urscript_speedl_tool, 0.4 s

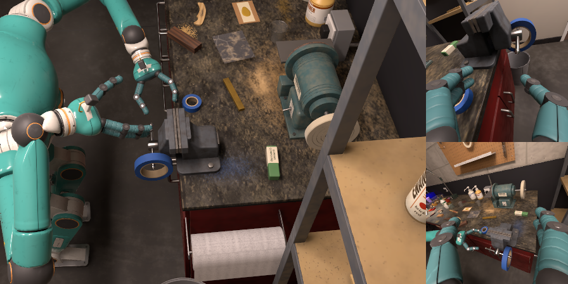R -162 913 740, 79 29 53, 49 22 -85, 126, tips 0 -75 146, 12 74 147, -12 74 147. L -128 1229 1007, 39 41 -83, -91 32 -27, 82, tips 0 50 146, 12 -49 147, -12 -49 146. Camera 2060, 2 82 58, 100 -3 0

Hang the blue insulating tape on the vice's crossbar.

speedl(in_tool([0.000, 0.000, 0.000, 0.00, 0.00, 0.00]), a=5) # right
rq_move(0) # right
set_thumb([0.000, 0.000, 0.000]) # right
set_index([0.000, 0.000, 0.000]) # right
set_middle([0.000, 0.000, 0.000]) # right
speedl(in_tool([0.018, -0.090, -0.013, 0.09, -0.61, -0.36]), a=5) # left
rq_move(88) # left
set_thumb([0.000, 0.000, 0.000]) # left
set_index([0.000, 0.000, 0.000]) # left
set_middle([0.000, 0.000, 0.000]) # left
